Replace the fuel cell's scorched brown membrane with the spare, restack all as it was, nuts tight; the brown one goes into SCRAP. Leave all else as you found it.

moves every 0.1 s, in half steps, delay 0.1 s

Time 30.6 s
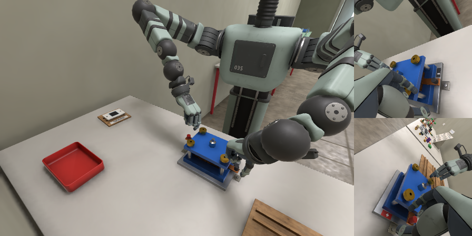C533 R518591375500600500559500420019t513516604i513560605m505537562r492534555e472505445 L546590331500600500523500403019t513484605i513441605m506464562r491466555e600503340

R538500504i500501500 L465498514i500499500
R531498517 L466500498
R523498521 L474498493
hold
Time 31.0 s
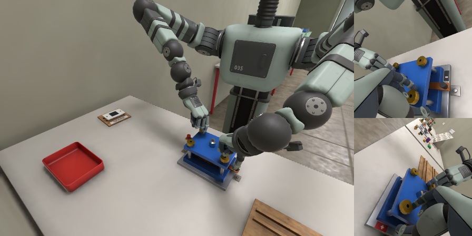C533 R524590373500600500559500419022t513517604i511567605m505536562r492534555e474504440 L541590335501600501522500403022t513483605i514434606m506464562r491466555e596504341

Ri503491500 Li498508499
Ri503489500 Li499510499
Ri503487500 Li499511499
Ri502485499 Li500512499
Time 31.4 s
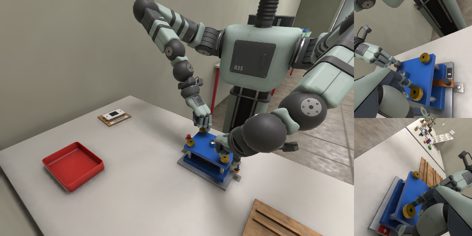C533 R526590374500600500559500419024t513516604i512570606m505536562r492534555e474503440 L539590335500600500523500403024t513484605i512431606m506464562r491466555e596505341

Ri502484499 Li501514498
R500502508i501483498 Li501515498
Ri501482497 Li502516498
Ri501481497 Li502516498
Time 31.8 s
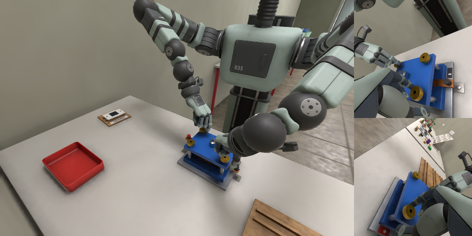C533 R526590374500600500559500419023t513516604i513569606m505536562r492534555e474503440 L539590335500600501523500403023t513484605i511432605m506464562r491466555e596505341

Ri502480497 Li502517497
Ri502480496 Li502518497
Ri503479496 Li503519497
Ri503478496 Li503519497
Ri503477495 Li503520497
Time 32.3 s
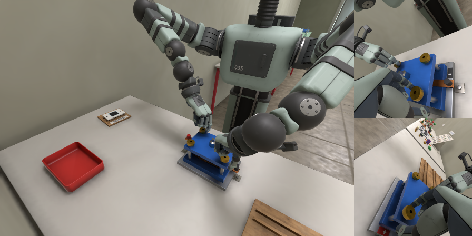C533 R526590374500600499559499419023t513516604i512567606m505537562r492534555e474503439 L539590335500600501523501403023t513484605i512433605m506464562r491466555e595505341

Ri502477495 Li503521496
Ri502476494
Ri502475494 Li502522495
R497502514i502475494 L502498490i502522495
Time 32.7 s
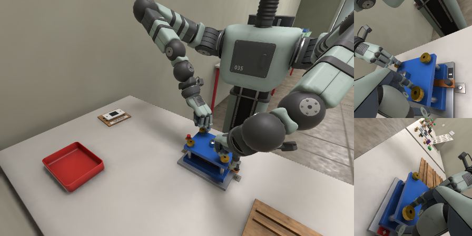C533 R526590374500600499559499419022t513516604i513567606m505536562r492534555e474503439 L539590335500600501523501403022t513484605i513434606m506464562r491466555e595505341

R499502524i503474493 L495498482i502523495
R496502536i503473493 L491498470
R478502545i503473493 L500498452i504524494
R462500534e479516555 L520500447i504524494
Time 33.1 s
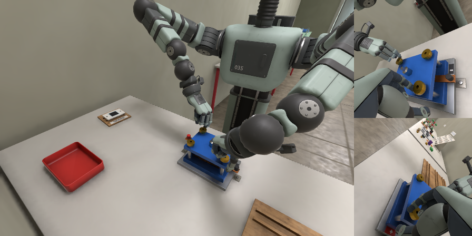C533 R526590379500600500560500420013t513516604i515547601m505536562r492534555e474503441 L537589332499600500523500403020t513484605i512438605m506464562r491466555e594508341

R462500508i498512504 L543500470i502508498
R463498480i497520506 L554498500i498487504
R480498457i498519505 L544496534i498483505
R504498450i499510502 L522498551i498485503e516466509
